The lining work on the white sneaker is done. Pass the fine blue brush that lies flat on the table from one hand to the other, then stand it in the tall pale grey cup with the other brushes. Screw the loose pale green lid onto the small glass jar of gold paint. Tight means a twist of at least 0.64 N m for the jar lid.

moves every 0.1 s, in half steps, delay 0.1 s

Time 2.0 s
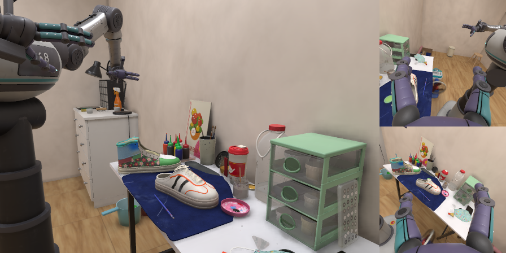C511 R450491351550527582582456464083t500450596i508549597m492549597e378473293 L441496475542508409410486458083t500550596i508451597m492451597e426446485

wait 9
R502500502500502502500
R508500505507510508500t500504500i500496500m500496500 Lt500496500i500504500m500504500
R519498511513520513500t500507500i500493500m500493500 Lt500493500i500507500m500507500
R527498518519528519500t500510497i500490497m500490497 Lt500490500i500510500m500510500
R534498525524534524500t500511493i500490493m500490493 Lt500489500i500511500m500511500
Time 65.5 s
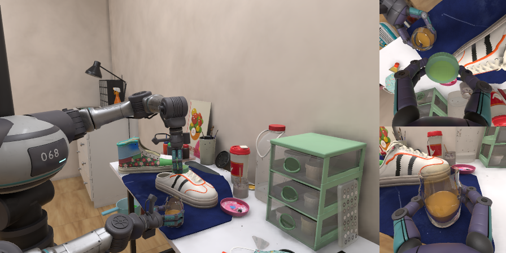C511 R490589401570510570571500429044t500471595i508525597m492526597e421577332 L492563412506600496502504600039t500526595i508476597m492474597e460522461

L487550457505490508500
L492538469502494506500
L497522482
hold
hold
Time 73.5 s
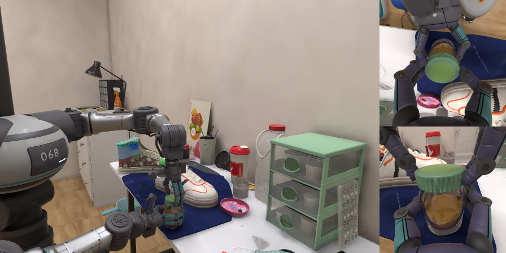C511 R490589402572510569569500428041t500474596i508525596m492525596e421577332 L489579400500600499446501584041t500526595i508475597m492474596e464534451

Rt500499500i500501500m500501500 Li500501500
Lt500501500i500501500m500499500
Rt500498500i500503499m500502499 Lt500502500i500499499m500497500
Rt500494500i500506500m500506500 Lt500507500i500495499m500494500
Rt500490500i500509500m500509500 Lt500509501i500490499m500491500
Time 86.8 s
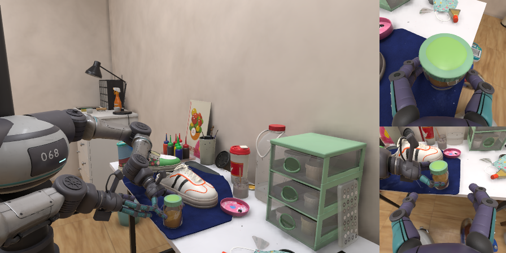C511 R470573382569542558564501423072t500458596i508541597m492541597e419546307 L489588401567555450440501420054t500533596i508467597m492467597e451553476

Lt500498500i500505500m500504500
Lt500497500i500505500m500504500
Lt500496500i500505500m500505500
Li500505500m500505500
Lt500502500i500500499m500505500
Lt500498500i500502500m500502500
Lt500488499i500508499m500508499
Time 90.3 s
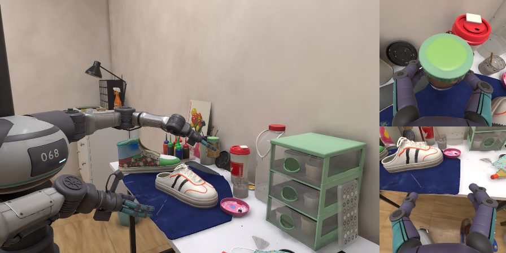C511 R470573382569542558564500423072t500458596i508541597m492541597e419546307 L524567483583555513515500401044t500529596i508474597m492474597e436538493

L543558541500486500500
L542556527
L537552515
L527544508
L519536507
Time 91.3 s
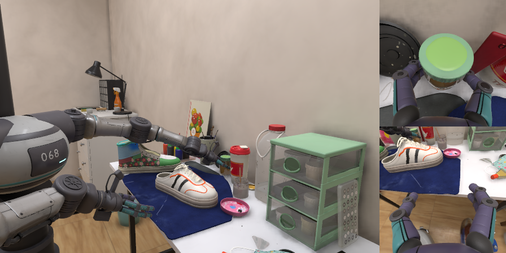C511 R470573382569542558564500423072t500458596i508541597m492541597e419546306 L539589494581555521525500403044t500529596i508474597m492474597e452548478

L500500500t500488499i500510499m500509499
Lt500499500i500501500m500501500
Lt500501500i500499500m500499500
hold
Lt500500499i500499500m500499500
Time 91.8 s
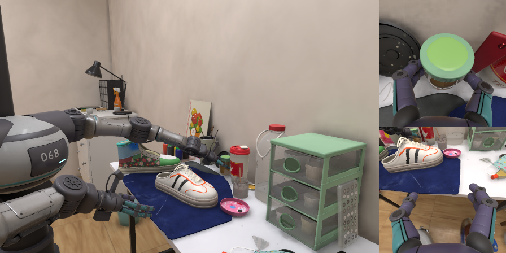C511 R470573382569542558564501423072t500458596i508541597m492541597e419546306 L539589494581555521525500403047t500531596i508473597m492473597e452548477

Lt500501500i500499500m500499500
Lt500504500i500495500m500495500
Lt500507500i500492500m500493500
Lt500504500i500493500
Lt500501500m500496500
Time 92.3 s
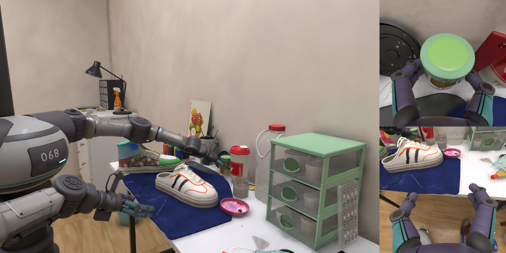C511 R470573382569542558564500423072t500458596i508541597m492541597e419546307 L539589494581555521525500403055t500535596i508469597m492469597e452548478

hold
hold
L490494497
L475484494
L459468489
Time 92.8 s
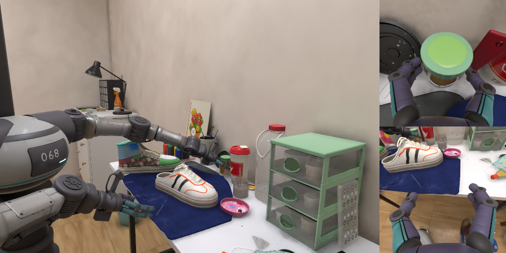C511 R470573382569542558564501423072t500458596i508541597m492541597e419546306 L537588493581555521525500403060t500536596i508465597m492465597e451547479

L448454480500502498500
L457438465500508496500
L482424447502518494500
L505418435501526492500
L517416431501528492500
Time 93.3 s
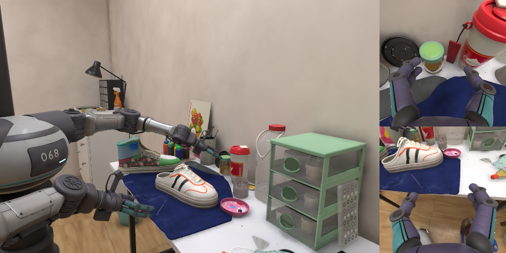C511 R470573382569542558564500423072t500458596i508541597m492541597e419546306 L529573484584552515517500401060t500536596i508465597m492465597e440541490

L519422434499526492500e511490487
L518434446500522494500
L511458465500514496500
L505480484
hold
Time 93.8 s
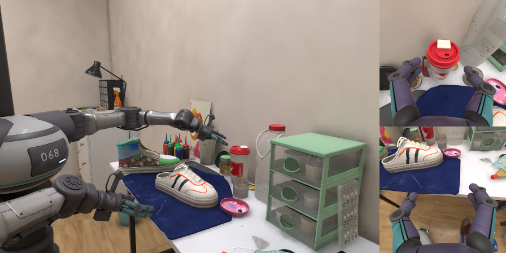C511 R470573382569542558564501423072t500458596i508541597m492541597e419546307 L533557470588547499498500400060t500536596i508465597m492465597e442537488

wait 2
Lt500502500i500498500m500497500
Lt500506500i500494500m500494500
Lt500509500i500491500m500491500
Lt500511500i500489500m500489500
Lt500509500i500491500m500491500
hold
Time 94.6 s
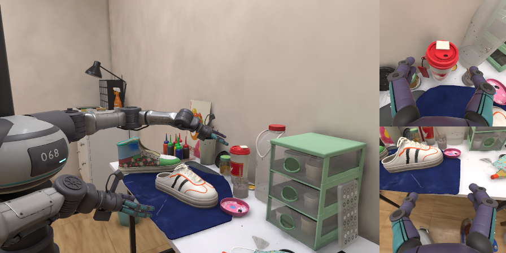C511 R470573382569542558564500423072t500458596i508541597m492541597e419546307 L533557470588547499498500400080t500546596i508454597m492454597e442537488

hold
L500498500
L508502499
L522510498
L536518499
L546522499
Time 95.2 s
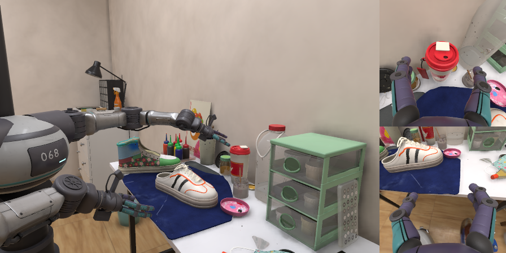C511 R470573382569542558564500423072t500458596i508541597m492541597e419546307 L535557470588547499498500400083t500550596i508451597m492451597e444537487

L546524499
L540520499
L530514500
L522510500
L512508499
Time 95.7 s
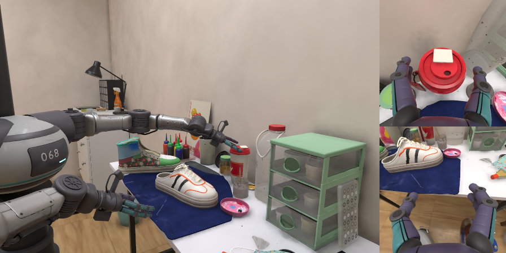C511 R470573382569542558564500423072t500458596i508541597m492541597e419546307 L546563470588547499498500400083t500550596i508451597m492451597e453539477

L504502500
hold
L500498500
hold
hold
Lt500496500i500503500m500503500
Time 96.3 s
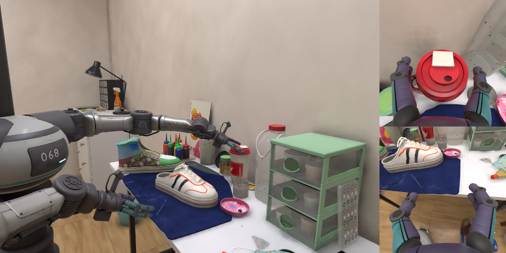C511 R470573382569542558564500423072t500458596i508541597m492541597e419546307 L548564470588547499498500400083t500548596i508453597m492453597e455540475

Lt500495500i500505500m500505500
Lt500495500
Lt500496500i500504500m500503500
Lt500496500i500504500m500503500
Li500504500m500503500
Lt500497500i500504500m500503500
Lt500497500i500504500m500499500
Lt500498500i500504500
Lt500502500i500504500
Lt500499500i500501500m500501500
Lt500493501i500504501m500505501
Lt500492501i500505501m500506501
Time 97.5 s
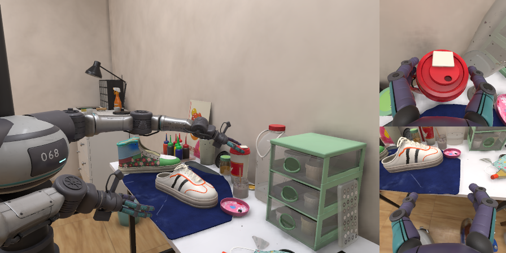C511 R470573382569542558564500423072t500458596i508541597m492541597e419546307 L548564470588547499499500400071t500542596i508462597m492457597e455540475

Lt500492501i500507501m500506501
hold
hold
L500500500500494500500
L500500498500484500500
L500500498500476500500
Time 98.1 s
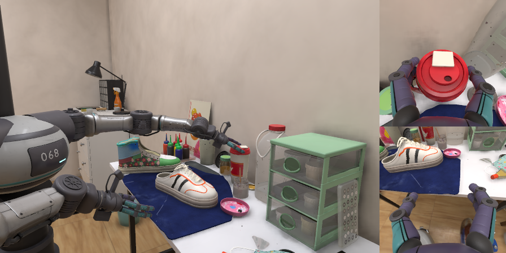C511 R470573382569542558564500423072t500458596i508541597m492541597e419546307 L548564470588547502502500400068t500540596i508462597m492459597e455540475

L500500498500472500500
L500500496500468500500
L500500498500468500500
L502500498500468500500
L502500498500468500500
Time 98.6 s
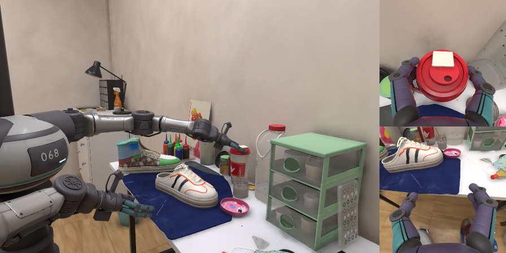C511 R470573382569542558564500423072t500458596i508541597m492541597e419546307 L548564470585547525528500404068t500540596i508462597m492459597e457539471

L500500498500474500500
L500500498500480500500
L500500498500488500500
hold
L500500500
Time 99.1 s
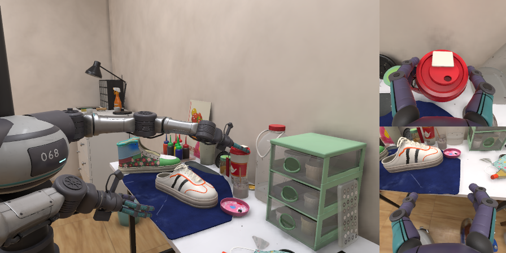C511 R470573382569542558564500423072t500458596i508541597m492541597e419546307 L548564470579547540546500411068t500540596i508462597m492458597e460539465

hold
Lt500495501i500505501m500504501
Lt500498500i500502500m500501500
Lt500501500i500499500m500499500
hold
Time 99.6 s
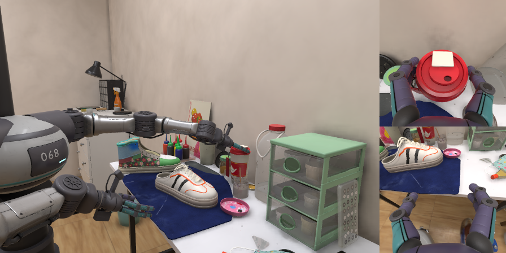C511 R470573382569542558564500423072t500458596i508541597m492541597e419546307 L548564470579547540545500411070t500541596i508461597m492457597e460539464

Lt500501500i500499500m500499500
Lt500501500i500499500m500499500
Lt500503500i500497500m500497500
Lt500507500i500492500m500495500
Lt500507500i500491500
Lm500497500
hold
Lt500501500
L498498500
L485490493
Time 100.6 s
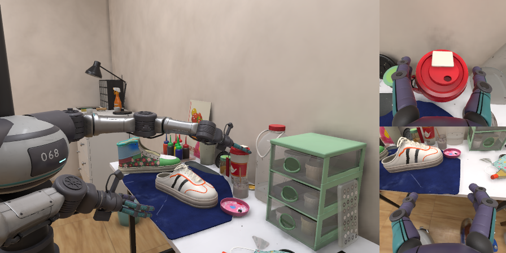C511 R470573382569542558564501423072t500458596i508541597m492541597e419546307 L548564470579547540545500411083t500550596i508451597m492451597e460540464

L471482486
L456472479500502500500
L442464476500504500500e472488554
L428450475500512500500e463488561
L422440476500520500500
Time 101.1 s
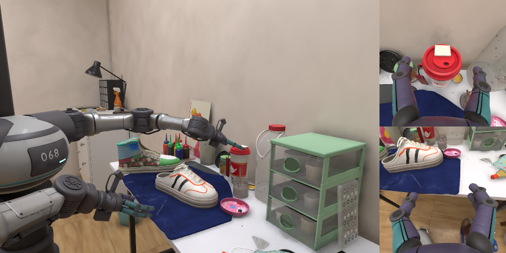C511 R470573382569542558564501423072t500458596i508541597m492541597e419546307 L539559466579547539544500410083t500550596i508451597m492451597e456537474

L428444479500522500500
L443456484500520500500
L469474490500512500500
L490490497
hold
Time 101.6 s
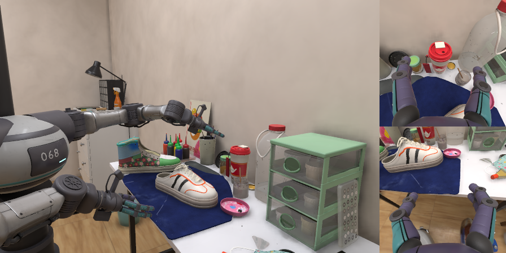C511 R470573382569542558564500423072t500458596i508541597m492541597e419546307 L524546461585547526529500404083t500550596i508451597m492451597e446534485

hold
hold
hold
hold
hold
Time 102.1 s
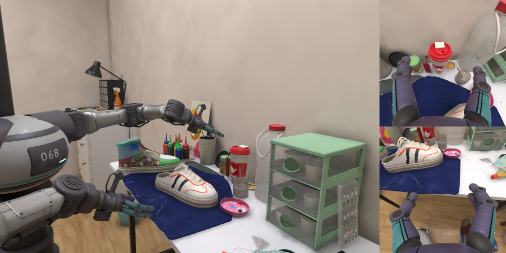C511 R470573382569542558564500423072t500458596i508541597m492541597e419546307 L524546461585547526529500404083t500550596i508451597m492451597e446534485

hold
hold
hold
hold
hold
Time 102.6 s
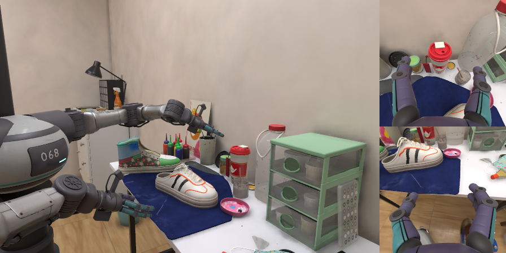C511 R470573382569542558564500423072t500458596i508541597m492541597e419546307 L524546461585547526529500404083t500550596i508451597m492451597e446534485

done
